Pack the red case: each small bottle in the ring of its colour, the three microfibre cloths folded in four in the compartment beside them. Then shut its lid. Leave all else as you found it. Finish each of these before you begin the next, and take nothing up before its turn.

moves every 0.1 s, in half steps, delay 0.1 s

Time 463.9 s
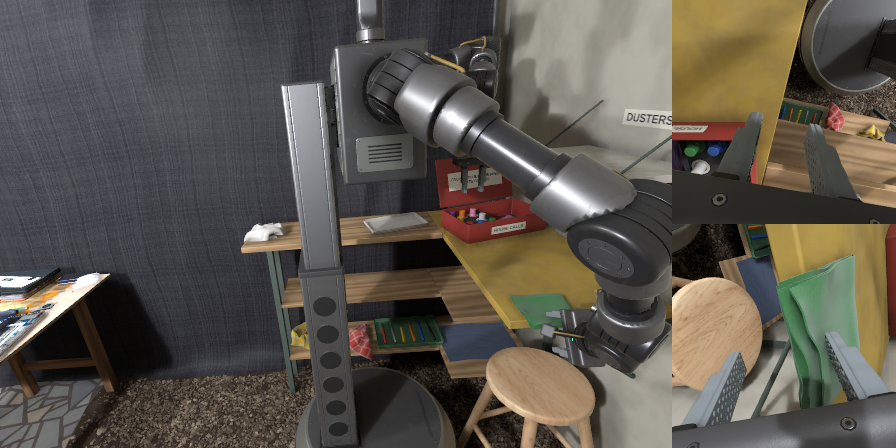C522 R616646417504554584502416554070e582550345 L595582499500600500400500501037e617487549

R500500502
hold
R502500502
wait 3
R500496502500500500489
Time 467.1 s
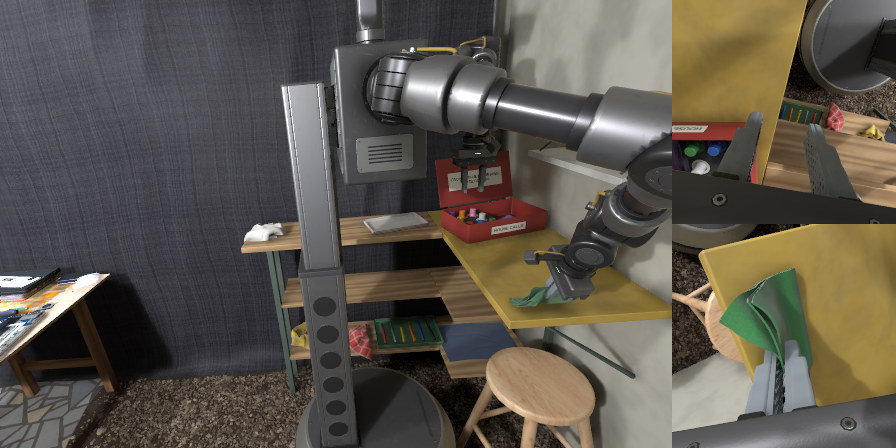C522 R615625426503586551506449586004e597525346 L595582499500600500400500501037e617487549

R494470515473522509500
R492470515473524509500
R494470515473524509500
R492472517473524507500e555456579
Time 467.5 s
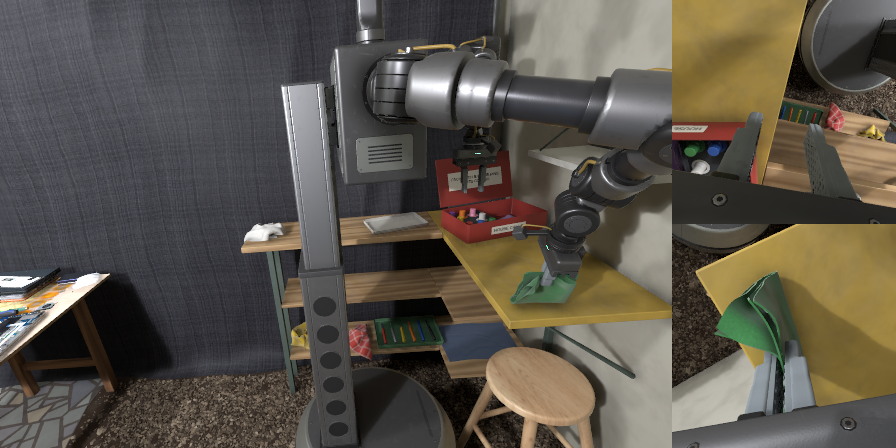C522 R614619429504594534522466592004e605518354 L595582499500600500400500501037e617487549

R492472517473522507500e552458585
R492470515473524509500e548456588
R492468515475524509500
R492468513475524509500
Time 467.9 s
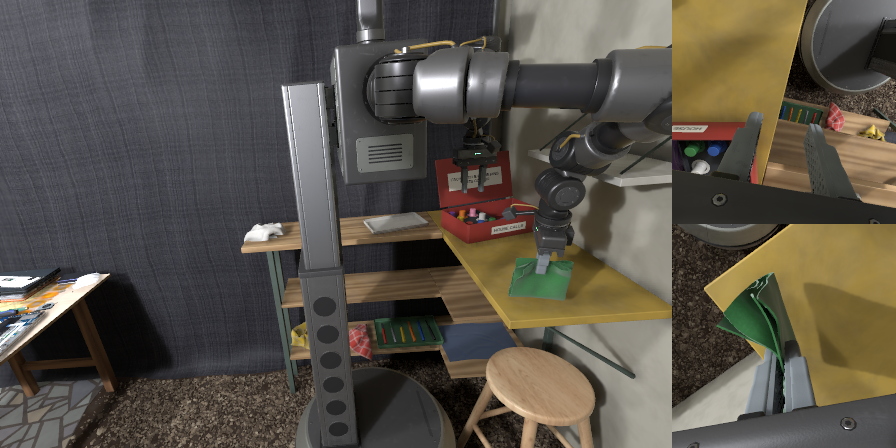C522 R612613432504599515538484591004e615510370 L595582499500600500400500501037e617487549

R492468513477526507500
R492468513485530504500
R492472513494534503500
R495472511500536502500
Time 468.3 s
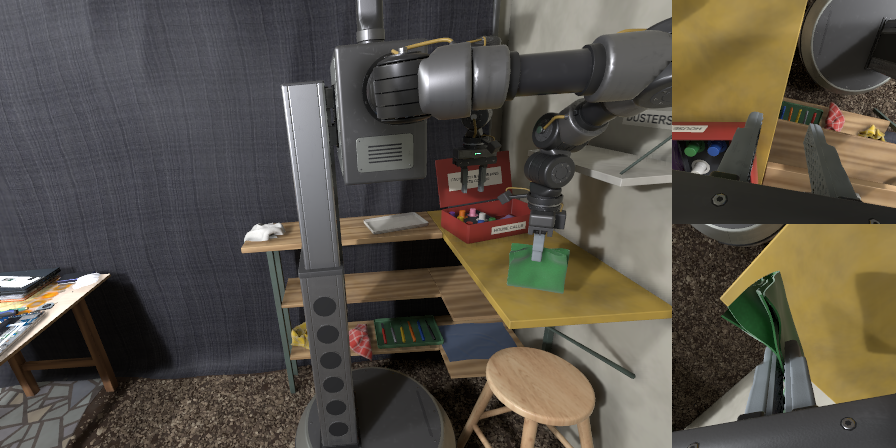C522 R611606435501600500555499584004e620503385 L595582499500600500400500501037e617487549

R495470509500536500500
R495470509500536500500
R497470512500536500500
R497470512500536500500
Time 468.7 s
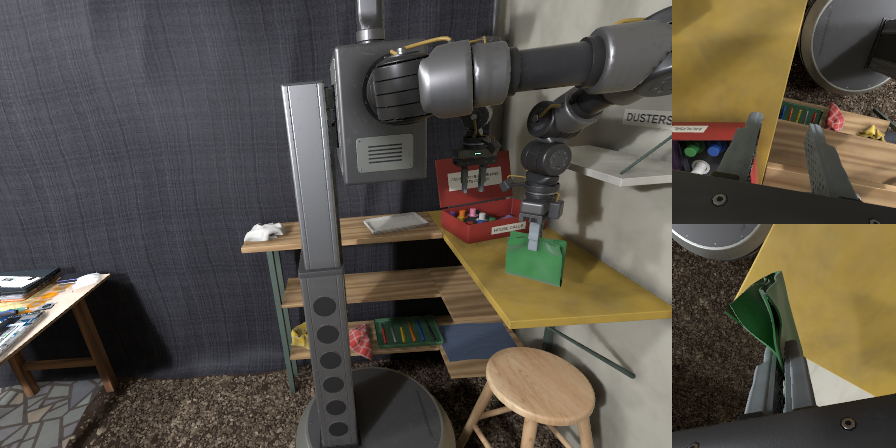C522 R610600437501600500574500567004e620499387 L595582499500600500400500501037e617487549

R497468512500536500500
R497468512500536502500
R497470510500536502500e499472508
R497470510500534500500e499470508
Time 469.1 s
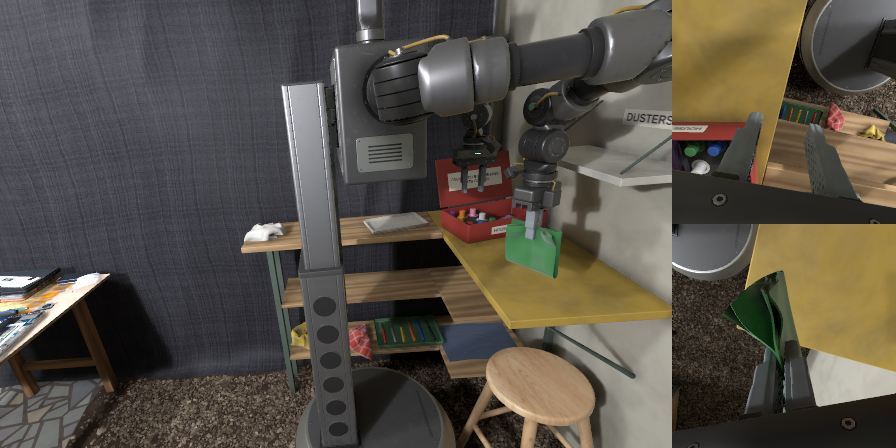C522 R609594440500600500589500546004e620495388 L595582499500600500400500501037e617487549

R497470510500534500500
R497476508500528500500
R497482506500520500500
R498490504500512500500
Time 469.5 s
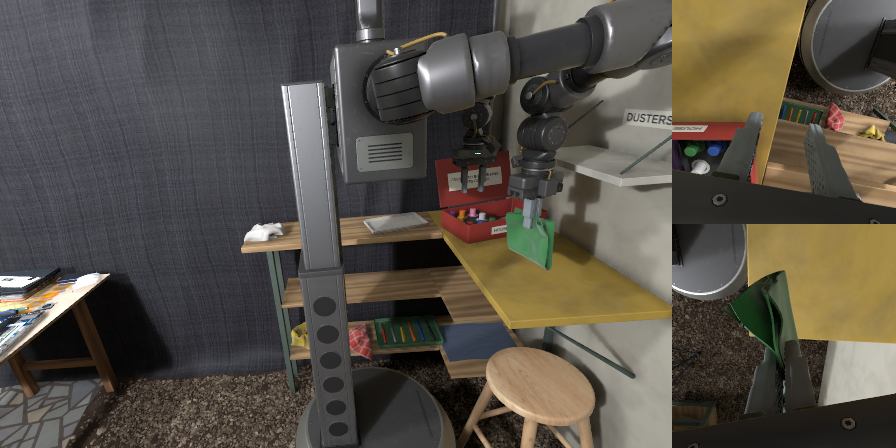C522 R608588441500600500597500525004e620490390 L595582499500600500400500501037e617487549

hold
hold
R500500500
B500500505
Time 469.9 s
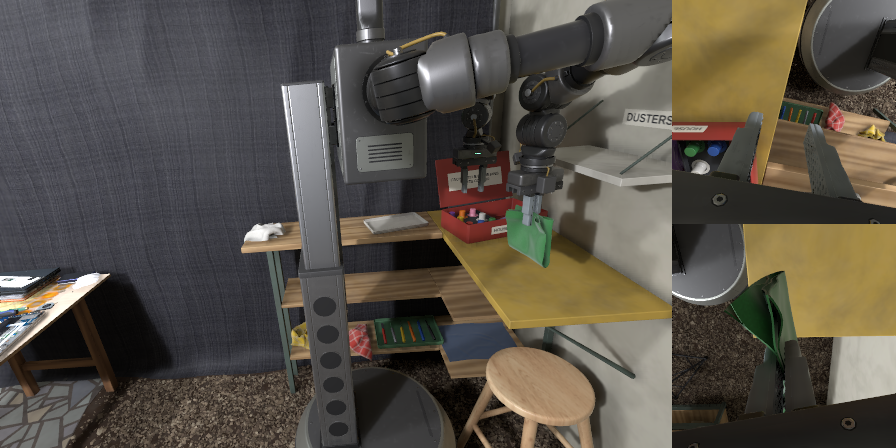C522 R608587442500600500598500520004e620489390 L595582499500600500400500501037e617487549

B499500514
B498500526
B498500536
B498500545
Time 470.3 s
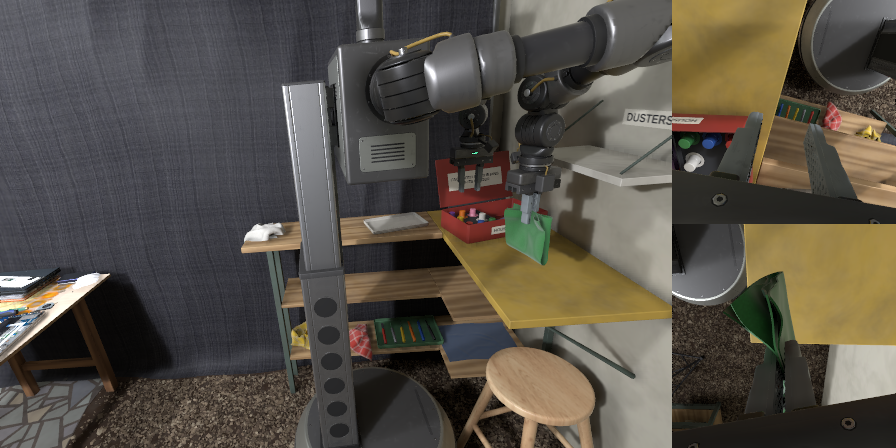C522 R609587446500600500597500525004e622489394 L594582503500600500400500496037e614487553

R500500504 L500500504 B497500553
B496500561
B496500568
R498498502 B496500574
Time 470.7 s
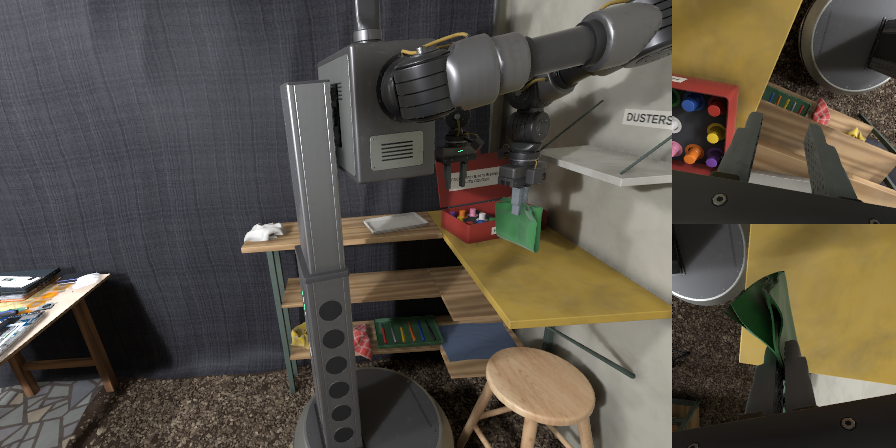C522 R611587463500600500592500540004e632489412 L586582517500600500402500480037e600487568

B496500578
R500500502500498500500 B495500581
B495500583
L496500498 B496500586
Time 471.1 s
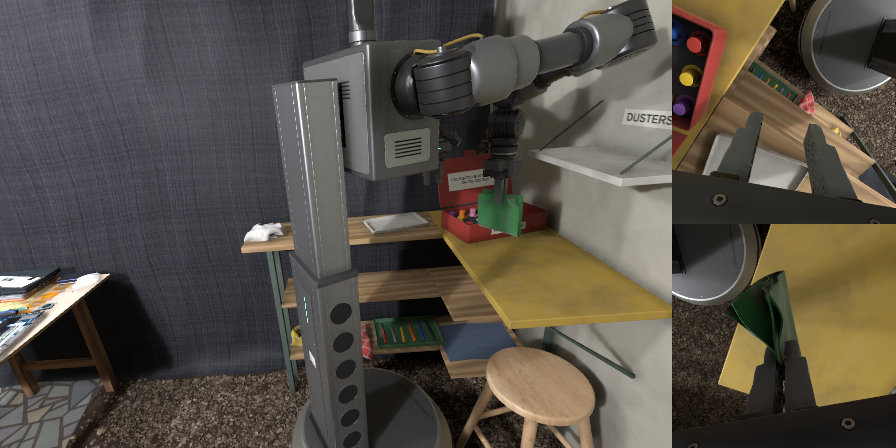C522 R609587487500600500580500560004e640489440 L573581533500600500409500458037e575487586

B497499586
R473494491 B496499581
B496500576
B495500571
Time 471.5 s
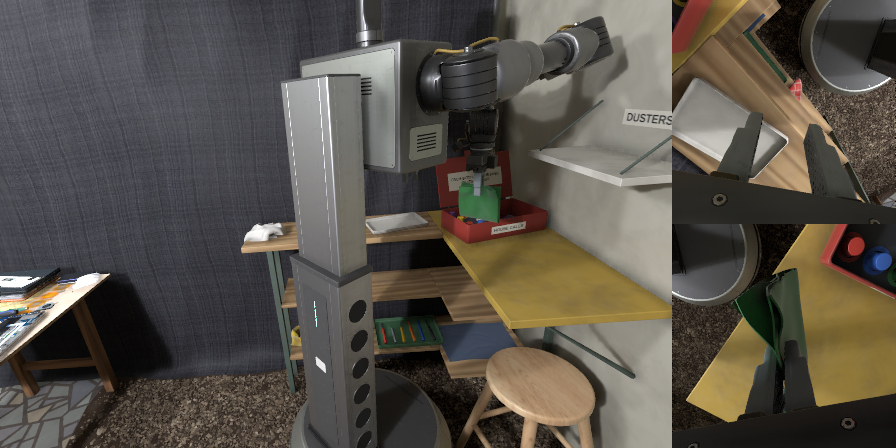C522 R602587511499600500563501577004e642488474 L555582548500600499422499438037e545486596

B495500564
B495500557
B497500550
R522514521 B499500540
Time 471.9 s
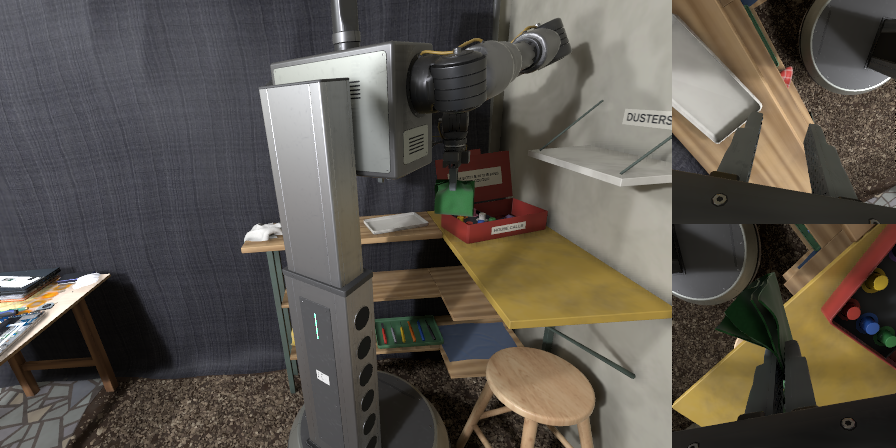C522 R588586523501600501548499588004e638489498 L536580550501600501434501425037e517486601

R505504507 B500500530
L493494493 B499500519
B499500509
R499496490 L501496490
